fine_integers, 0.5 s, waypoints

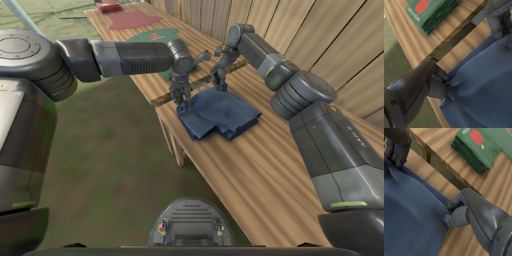R 665 -133 853, -34 -19 -92, 68 62 -38, 2, tips 18 33 125, 22 52 126, 3 48 126, -13 47 121, -28 49 110. L 564 18 852, -30 -25 -92, -83 -41 38, 2, tips 15 -35 125, 22 -53 126, 2 -51 127, -13 -48 122, -28 -49 109. Base. Head 0 47. Camera 147 0 1263, 56 0 -83, 0 -100 0
66541,-13286,85316,-11788,-26103,4643,235,1848,3262,12468,2159,5165,12607,274,4830,12604,-1273,4707,12138,-2797,4868,10965,56352,1769,85207,23538,-14417,-1792,212,1463,-3495,12495,2161,-5317,12640,172,-5097,12708,-1295,-4781,12196,-2799,-4933,10924,0,0,0,-13,8218

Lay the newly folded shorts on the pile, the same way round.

66966,-13140,85542,-11842,-26180,4588,26,2050,7414,10354,1794,2639,11324,560,3536,11853,-1264,4728,12120,-2788,4865,10965,56756,1926,85388,23715,-14375,-1744,21,2105,-7780,10177,1852,-2814,11442,547,-3613,11874,-1262,-4752,12110,-2781,-4957,10923,7,-1,5,6,8214
